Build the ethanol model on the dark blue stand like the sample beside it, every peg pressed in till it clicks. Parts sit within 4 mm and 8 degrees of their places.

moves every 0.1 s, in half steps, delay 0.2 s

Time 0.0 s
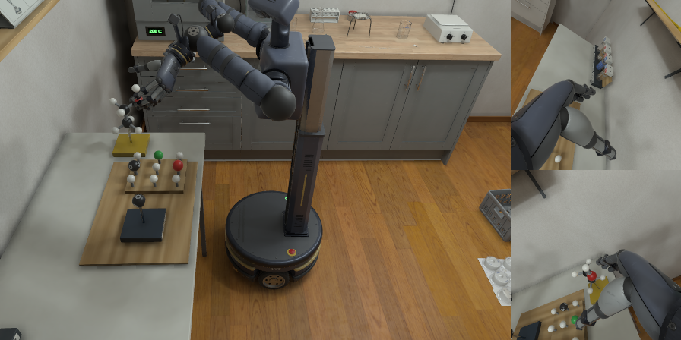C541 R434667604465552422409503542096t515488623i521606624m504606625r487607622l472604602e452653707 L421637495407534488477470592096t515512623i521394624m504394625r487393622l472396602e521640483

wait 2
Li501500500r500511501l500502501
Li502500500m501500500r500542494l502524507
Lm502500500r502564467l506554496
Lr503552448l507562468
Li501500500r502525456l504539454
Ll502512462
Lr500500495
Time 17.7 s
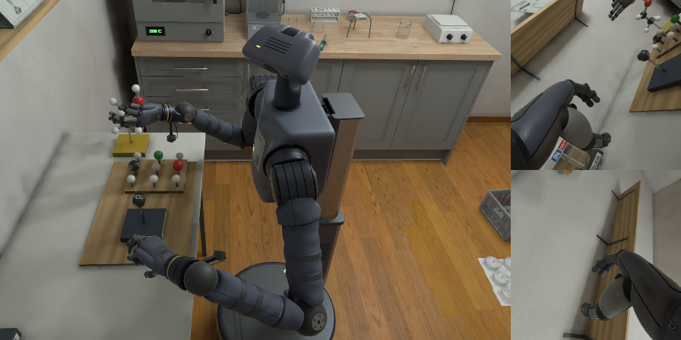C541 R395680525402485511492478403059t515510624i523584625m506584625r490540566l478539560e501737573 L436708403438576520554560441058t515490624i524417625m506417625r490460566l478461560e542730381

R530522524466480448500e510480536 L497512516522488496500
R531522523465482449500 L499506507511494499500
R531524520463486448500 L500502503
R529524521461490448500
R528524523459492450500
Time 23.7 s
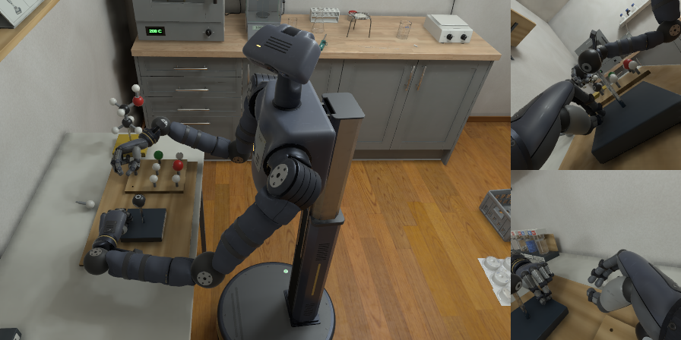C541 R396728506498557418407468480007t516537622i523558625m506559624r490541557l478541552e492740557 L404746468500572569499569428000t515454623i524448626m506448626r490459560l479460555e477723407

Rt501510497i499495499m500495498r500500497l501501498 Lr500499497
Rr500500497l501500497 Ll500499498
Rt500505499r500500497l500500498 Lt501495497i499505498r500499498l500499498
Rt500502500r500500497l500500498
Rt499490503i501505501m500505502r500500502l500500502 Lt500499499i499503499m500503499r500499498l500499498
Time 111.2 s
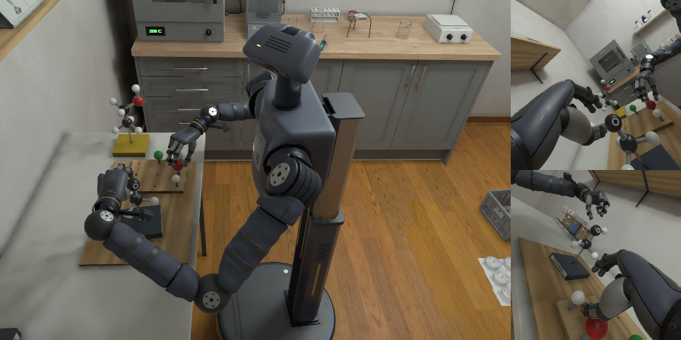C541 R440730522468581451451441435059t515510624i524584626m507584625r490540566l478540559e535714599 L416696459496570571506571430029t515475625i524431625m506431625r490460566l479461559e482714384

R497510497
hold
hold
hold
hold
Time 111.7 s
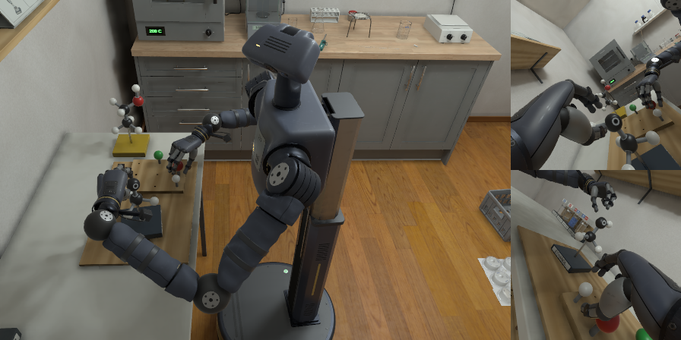C541 R440736521465581453451442435059t515510624i524584626m507584625r490540566l478540559e536717596 L415696459496571571506571430029t515475625i524431625m506431625r490460566l479461559e482714384

L499500501
L499500501
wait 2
R494512492t500508500i500493500m500492500 Lt500494500i500505500m500505500
R489524485t500512500i500488500m500488500
R491522486499502501500t500512500i500488500m500488500 Li500505500m500505500
R495512493t500510500i500487500m500488500 Lt501495499m500502499
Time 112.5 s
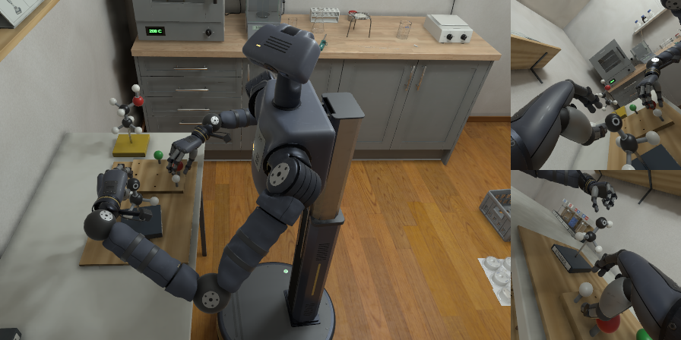C541 R439737520465581453451442435056t515511624i524582626m507582625r490540566l478540559e536717596 L415696459496571571506571430027t515474625i524432625m506432625r490460566l479461559e482714384

R499504499500500500500t500510500i500487500m500488500 Lt500499500
R500502500t500510500i500494500m500495500 Lm500501500
Rt500505500i500495500m500494500 Lm500500501
Rt500501499i499496499m500498499
Rt501504498i499493498m499495498r500500498l501500499
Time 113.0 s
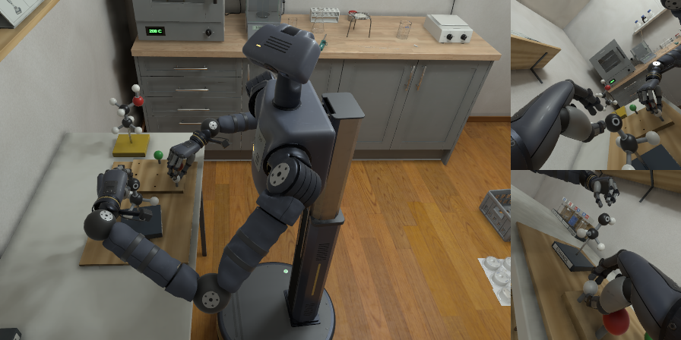C541 R438740518465581453451441436022t515527625i524564626m507564626r490540566l478540559e534719594 L415696459496571571506571430016t515468624i524437625m506437625r490460566l479461559e482714384

R500498500t501510497i499492497m499494497r500500497l501500497 L500502503
R500484500t501511497i499494498 L499512513
R499466499500502500500t501512497i499494498r500500497 L498526526
R491448492493508502500m500496499r500500497l501500498 L497532533
R482440484485516502500i499493498l501501498 L499530531
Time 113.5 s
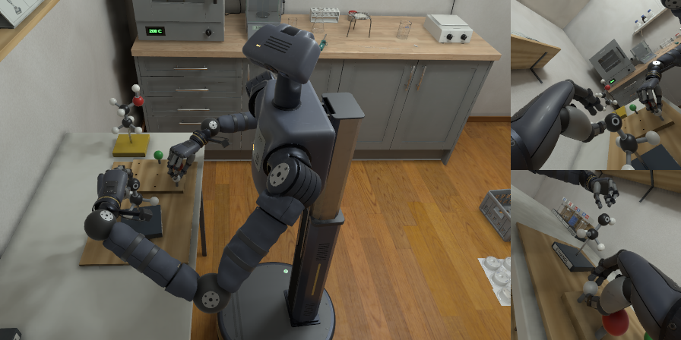C541 R438739518465581453451441435020t515527624i524562625m506562625r490540563l479540557e534719595 L415697461496571571506571430017t515469625i524437625m506437626r490460566l479461559e482715384

R469450472473526503500r500500497l500501498 L501520520
R458466462465536503500 L500510508
R458470457458536505500r500501497l500500498e522576366
R462466458455532505500 L501502501500502500500
R468460463451526507500r500501498l500501498 L500502503t500501500m500501499
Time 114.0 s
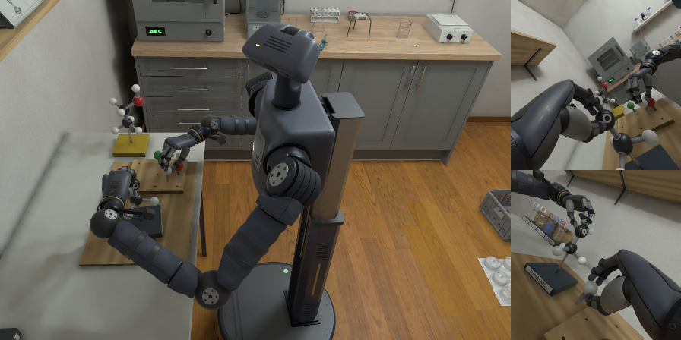C541 R431726512454571447442431458020t515527624i524562625m506562625r490540559l479541554e535729582 L415704467496571571506571430017t515469625i524437625m506437626r490460566l479461559e482718388

R477454466448518510500e502518448
R486452471448510513500e485502511 Lt501501500
R490454478451504515500r499501499l500501499
R494466486457502515500 Lm500502500
R495476493464500513500
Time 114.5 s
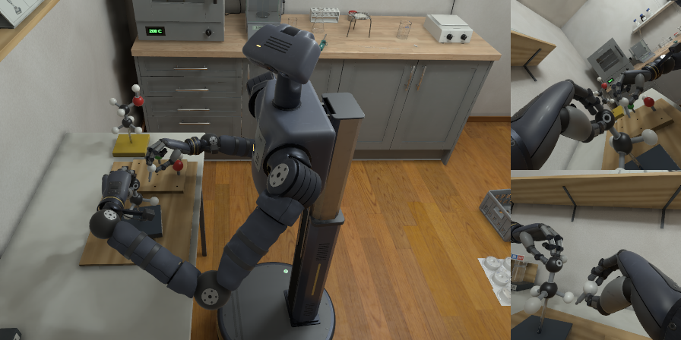C541 R423713501438539432443418506020t515527624i524562625m506562625r490541557l478541552e536738562 L415704467496570571506571430017t515469624i524437625m506436625r490460566l479461559e482717388

R500476497464498516500
R501472493460494520500
R498480482461494522500
R494488471468494517500
R493498464481496509500
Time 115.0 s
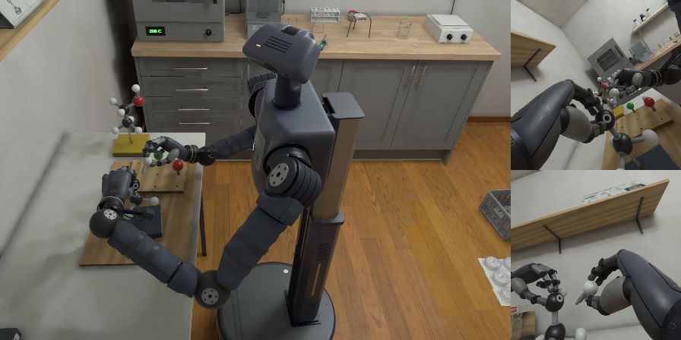C541 R422704498436502423454419536020t515527624i524562625m506562625r490542556l478542551e517731584 L415704467496570571506571430018t515470624i524437625m506437625r490460566l479461559e482717388

R491506465 Lt500499500
R493508481
R497504494
Lm501502499
hold
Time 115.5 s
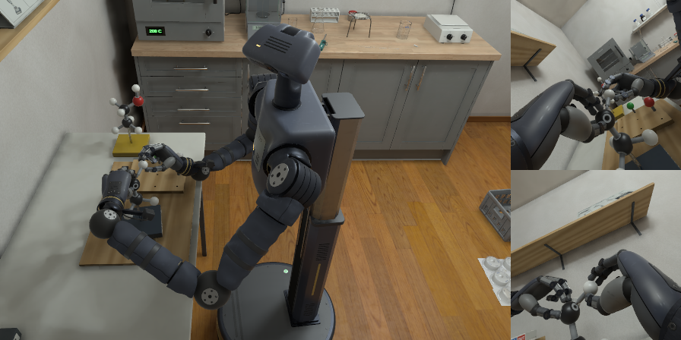C541 R421703490439485422460422547020t515527624i524562625m506562625r490542556l478542551e509736576 L415704467496570571506571430017t515469624i524437625m506437626r490460566l479461559e481717388

hold
Lm500502499
R500500500
R499500499
R497502497503500500500 Lm499502500
R498502496
R498502496500500500500
R498502493
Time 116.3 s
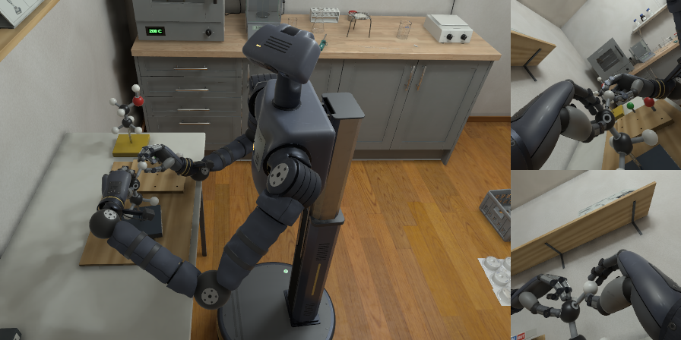C541 R420703490439486422459421546020t515527624i524562625m506562625r490542556l478542551e509736576 L415704467496570571506571430017t515469625i524437625m507437625r490460566l479461559e481717388

R497504492 Lt501499499
R495504490
R498504493
R500502497 Lm500502499
hold
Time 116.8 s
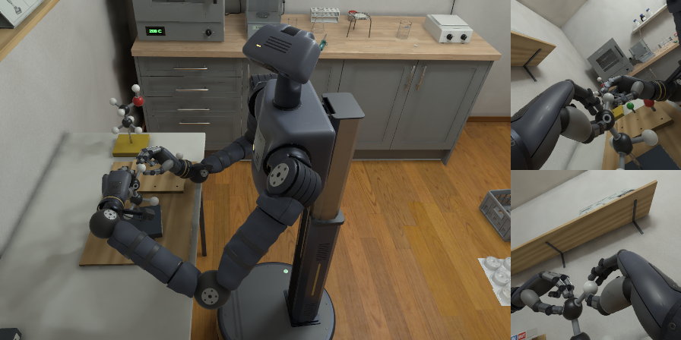C541 R420704488439485422460421547020t515527624i524562625m506562625r490542556l478542551e508737574 L415704467496570571506571430017t515469624i524437625m506437625r490460566l479461559e481717388

Li500501500
Lt500496499i500503499m500503499r500500499
R499500499 Lt500494499i500504499m500504499r500500497l500499498
R498502496 Ll501500497
R498502493 Lr500500497
R498502493 L500504503r500500497l500500498
R498504493 L502504504l500499498
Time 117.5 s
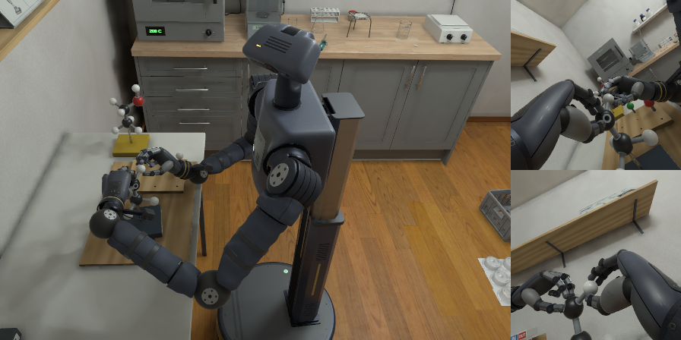C541 R420704487439485422460421547020t515527624i524563625m506563625r490542556l478542551e508737573 L415704467496570571506571430014t515467624i524440625m506437625r490460563l479461557e481717388

R497504492 L502506504m500503499r500499498
Lt501497499r500499498l500499498
Rt502510498i498491498m500494498r500501499 Lt500498499i500499500m500502499
Lt500499500m500502500
Lt501497499
Lt501495499i500501500m500503499
R497504492t503520494i497486495m500490496r500500501l501499501
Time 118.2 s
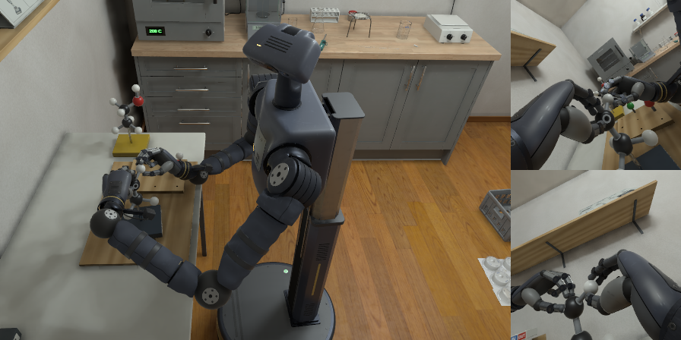C541 R420704487439485423460421547020t515528624i524563626m506563625r490543556l478542551e508737573 L415703467496570571506571430015t515469624i524440625m506438625r490459560l479459554e482718388

R497506489t505533486i496480492m499483492 L499504501m500503499l500500501
R495508485t506538482i496476490m499480490 L500506503r499500501
R495508482 L502510507
R495510479l500500499 L503514511
R493512478t506535483m499478489r500501499 L502516513
R493512478t505536483i496477491m499479490 L504518514
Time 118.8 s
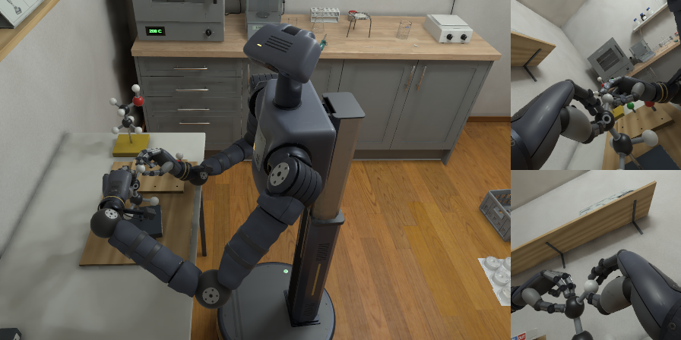C541 R420704486438484423461422548018t515531623i525564626m506564625r490543557l479541552e508738572 L415704467495571571506571430014t515469624i524441625m506438624r490459560l478459555e482718388

R493514475 L502518515
L502520515
hold
R493508481t504531485 L501518511
R495504488 L499514507
R498502493t504529486i492476491m502479491 L499510504r500500501l501501501
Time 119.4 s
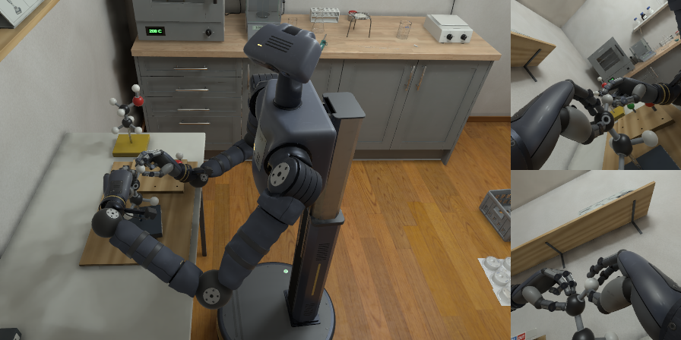C541 R420705486438483423461422549016t516535622i528566626m503565625r490543556l478541551e507738571 L415704467495571571506571430015t514470624i524441625m506438624r490459560l478459555e482718388

R499500499 L499506501
R500498503t503529487i493477492m501480491 L497504500
R502496504t503528487i495477492 L497502500
R500496506t503528487i495479492m500482491
Rt503527488i496481493m501484492
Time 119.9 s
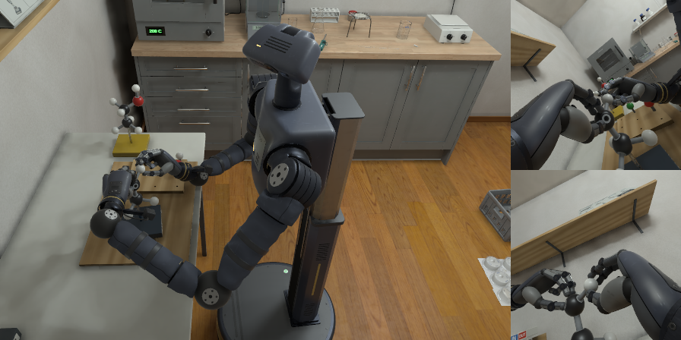C541 R420705486439485423460422547017t516533623i526566626m505565626r490543556l478541551e508738572 L415704467496570571506571430013t515467623i524441625m507437625r490459561l479460556e482718388

R502498504t503525489i496483494m501486493 Lr500500499l500500499
Rt503525490i496484495 Lr500499499l500499499
Ri496485495m501487494 Lr500499498l500499498
R501500501
Lr500499498
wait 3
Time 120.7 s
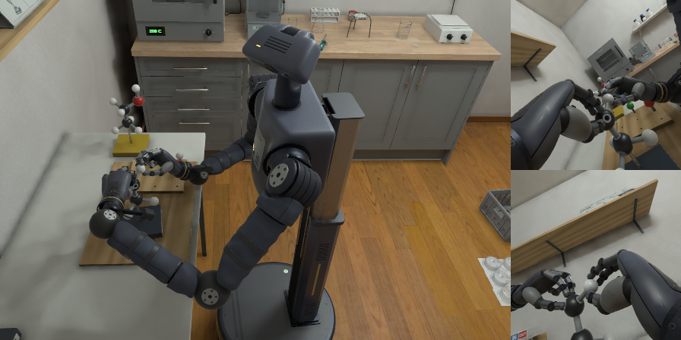C541 R420705486439485422459421547017t515531623i526564626m504563626r490543556l478541551e508737573 L415704467496570571506571430012t515466623i524441625m507437625r490458559l478459554e482718388

Ll500500499
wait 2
Rt501519493i497490497m501491496 Lt500498500i499499500
Rt500506498i499497499m500497499 Lt500507501i500491501m500494501r500501502l501500502
Rt500499500i500501500m500501500 Lt500521502i502478502m500481502r500500502
Rt500498500i500502500m500502500 Lt500529501i501472501m500474501r500502504l501501505
Rt500497500i500503500m500504500 Lt500525500i500478500m500478500r500501503
R500500500t500496500i500505500m500505500 Lt500513499r500500502l500501504
Rt500488500i499511499m501511499r500500503l501498503 Li499496499m500496499r500500502
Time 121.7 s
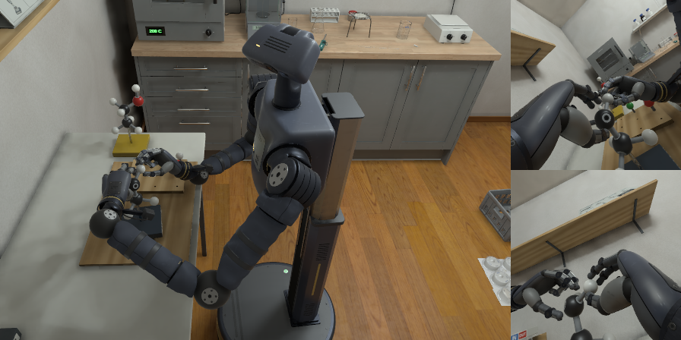C541 R420705487439485422459422547022t515528624i527566626m504565626r490543556l478541551e508737573 L415704467496571571506571430056t515488625i525417626m507417626r490459562l479460556e482718389

Rt500490501i498509500m501509500r500498506l501498505 Lr500500502
Rt500493501i498505500m502506500r500497507l500499504 Lr500500502
Rr500499504l500500502 Lr500500502
R503500503i499499499r500500502l500500502 L500496497
R512502514r500500502 L501486487r500501501
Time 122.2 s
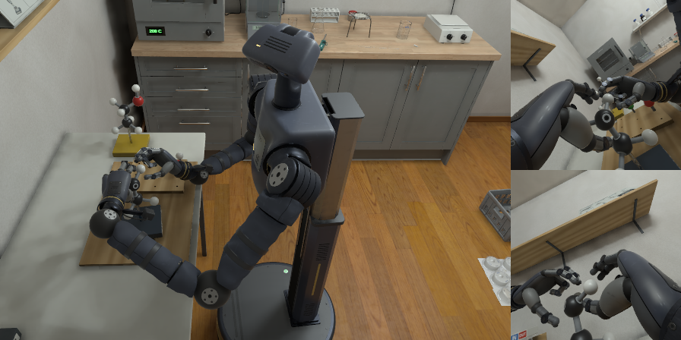C541 R420705487439485422459421547044t515517624i525576626m506576625r490541563l478540555e508737573 L415704467496571571506571430072t515497624i524410625m507410625r490459565l478461559e482718389

R519504530503500500500 L508478483500498500500
R512502543512502495500r500500502l500500502 L529482504500494500500
R497500545526502489500r500500502 L548492533500488500500
R472494537539500484500r500499501 L564506561497484500500
R453490525544500484500r500499501l501500501 L570518577497482500500
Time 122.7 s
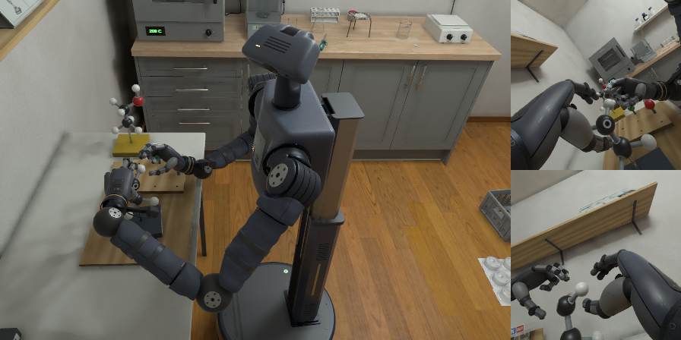C541 R422706494438492422458420542043t515517625i524576625m506576625r490541565l478539558e512734579 L418700467494571571508571430072t515497624i523410625m507410625r490460566l478461559e483717386

R456490516540500485500 L567526584499480501500
R465490514535498488500 L561532585499480501500
R471492523535496488500 L558536588497480503500
R469496534540492488500 L553542594497480503500
R472498555543486488500 L542548600496480502500e537560590
